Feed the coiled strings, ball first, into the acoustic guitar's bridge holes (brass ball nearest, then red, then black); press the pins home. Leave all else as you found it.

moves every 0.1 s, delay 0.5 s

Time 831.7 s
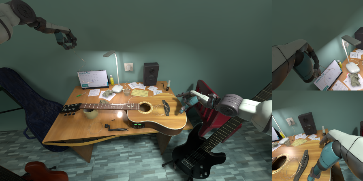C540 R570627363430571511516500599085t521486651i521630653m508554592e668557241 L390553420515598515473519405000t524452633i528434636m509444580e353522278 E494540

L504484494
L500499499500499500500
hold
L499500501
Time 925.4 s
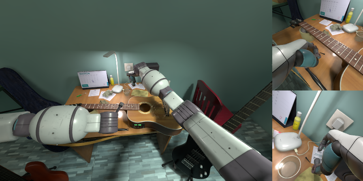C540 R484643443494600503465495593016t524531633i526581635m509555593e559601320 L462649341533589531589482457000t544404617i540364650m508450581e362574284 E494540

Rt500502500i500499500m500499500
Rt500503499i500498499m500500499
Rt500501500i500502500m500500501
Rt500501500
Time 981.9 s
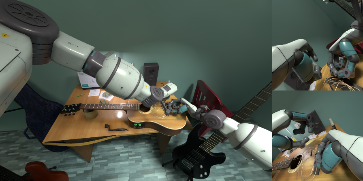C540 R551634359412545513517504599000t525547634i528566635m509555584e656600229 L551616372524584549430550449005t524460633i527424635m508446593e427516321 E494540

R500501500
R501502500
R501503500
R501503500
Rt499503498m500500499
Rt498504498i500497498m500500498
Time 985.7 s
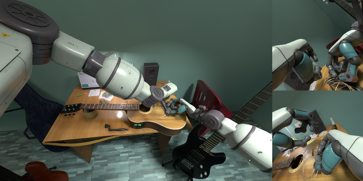C540 R549634359412545513517504599003t524541634i527575636m509555593e654603229 L551616372524584549430550449005t524460633i527424635m508446593e427516321 E494540

Rt500504500i501494500
Rt500504499i501495499
Rt500500499i500498499
Rt501503498i501496498m500500498
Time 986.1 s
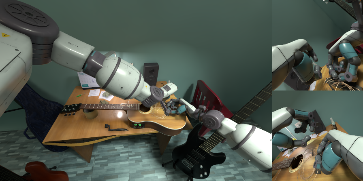C540 R549634359412545513517504599000t524543634i527572636m509555593e654603229 L551616372524584549430550449005t524460633i527424635m508446593e427516321 E494540

Rt501505498i501494497m500499496
Rt501505498
Rm500500496
Rm500500496
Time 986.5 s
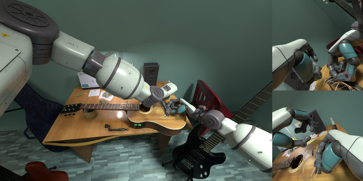C540 R549634359412545513517504599000t524547634i528567637m509555593e654603229 L551616372524584549430550449005t524460633i527424635m508446593e427516321 E494540

Rm500500496
Rm500500496
hold
R502500500m500500496
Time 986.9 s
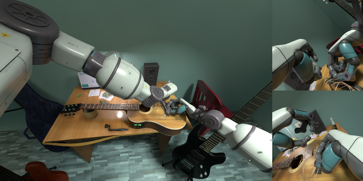C540 R549634359412545513517504599000t524547633i528567637m509554589e654603229 L551616372524584549430550449005t524460633i527424635m508446593e427516321 E494540

R503500501
R504501501m500500496
R504501501
hold
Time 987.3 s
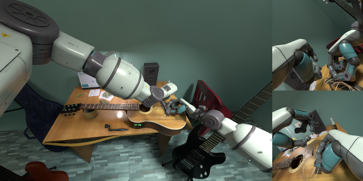C540 R549634359412545513517504599000t524547633i528567637m509554584e654603229 L551616372524584549430550449005t524460633i527424635m508446593e427516321 E494540

R502502500m500502499
R502503500
R501503500
hold
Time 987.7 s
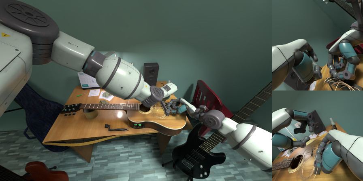C540 R550634360412545513516503599000t525547633i528567637m509554580e655602229 L551616372524584549430550449005t524460633i527424635m508446593e427516321 E494540

hold
hold
R502502500
hold
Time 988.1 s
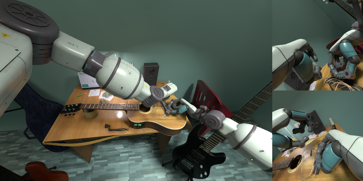C540 R551635360412545513517504599000t525547634i528567636m509556579e655601229 L551616372524584549430550449005t524460633i527424635m508446593e427516321 E494540

R503502501
R503501501
hold
hold
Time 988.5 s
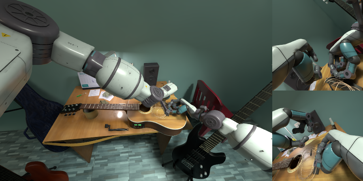C540 R551635360412545513517504599000t525547634i528567636m509556579e655601230 L551616372524584549430550449005t524460633i527424635m508446593e427516321 E494540

hold
hold
hold
hold
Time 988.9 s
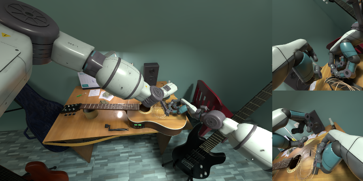C540 R552635360412545513517504599000t526546634i528567636m509556579e656600230 L551616372524584549430550449005t524460633i527424635m508446593e427516321 E494540

hold
Rt499503498i501497498
Rt500501500i500499500
Rt500499500i500501500
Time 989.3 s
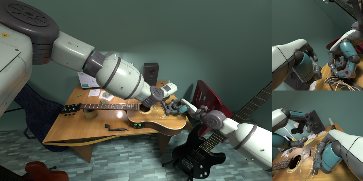C540 R552635360412545513517504599000t526546634i528567636m509556579e656600230 L551616372524584549430550449005t524460633i527424635m508446593e427516321 E494540

hold
Rt500498500i500502500
hold
Rt499494500i499504500
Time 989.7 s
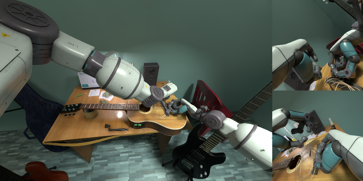C540 R552635360412545513517504599000t526546634i528567636m509556579e656600230 L551616372524584549430550449005t524460633i527424635m508446593e427516321 E494540

Rt498492500i499507499m500499506
Rt498492500m500500507
Rt498494499m500500507
Rt498497500m500500507
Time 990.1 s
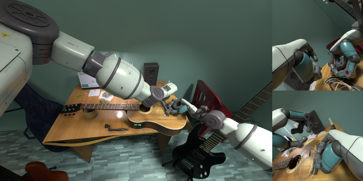C540 R552635360412545513517504599000t526545634i528568636m509556579e656600230 L551616372524584549430550449005t524460633i527424635m508446593e427516321 E494540

Rt498498500m500499506
Rt498500500m500499506
hold
Rt498501500
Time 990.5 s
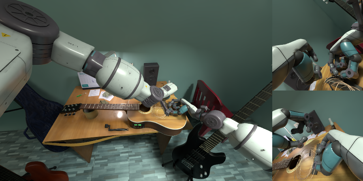C540 R552635360412545513517504599007t525538634i527575636m509556584e656600230 L551616372524584549430550449005t524460633i527424635m508446593e427516321 E494540

hold
R500499500t498502500
R500496500
R500493500t498502500
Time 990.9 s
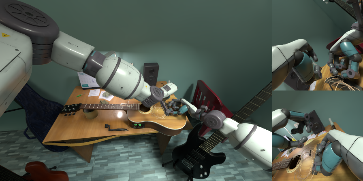C540 R552635360412545513517504599008t524537633i527575636m509555592e656600230 L551616372524584549430550449005t524460633i527424635m508446593e427516321 E494540

R500491500t501502500
R500491500
Rt502503500
Rt501502500
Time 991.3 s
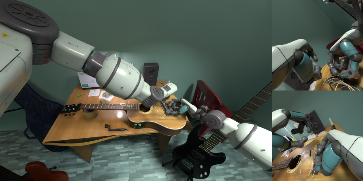C540 R552635360412545513517504599007t523538633i527575636m509555593e656600230 L551616372524584549430550449005t524460633i527424635m508446593e427516321 E494540

hold
hold
R498499500t500502500i500497500
R497497500t500504500i500495500
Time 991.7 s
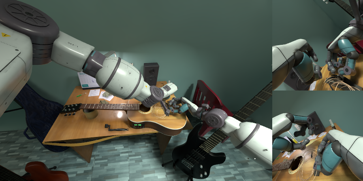C540 R552632360412545513517504599005t523540633i527575636m509555593e657599230 L551616372524584549430550449005t524460633i527424635m508446593e427516321 E494540

R495498500t500504500i501495500
R495499500t500504500i501495500
R496501500t500504500i501495500
R498500500i500495500
Rt500504500
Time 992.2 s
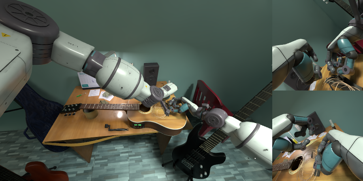C540 R552632360412545513517504599003t524541633i527575636m509555593e657599230 L551616372524584549430550449005t524460633i527424635m508446593e427516321 E494540

Rt500504500
Rt500501499i500497499
Rt501503498i501495498m500499496
Rt501501498i501497498
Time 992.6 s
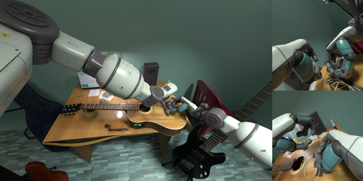C540 R550631360412545513516504599000t524546633i528569636m509555593e655601230 L551616372524584549430550449005t524460633i527424635m508446593e427516321 E494540

Rm500499496
Rt500502499m500500496
R500502500
R501504500
R501506500m500501499
